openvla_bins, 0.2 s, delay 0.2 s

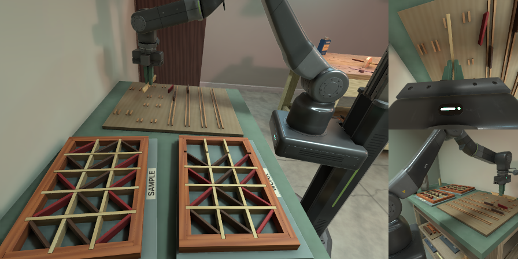R -187 -199 853, -8 84 54, 99 13 -5, 5. Camera 368, 8 -84 -53

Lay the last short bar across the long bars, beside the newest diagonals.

148 146 101 127 153 142 0
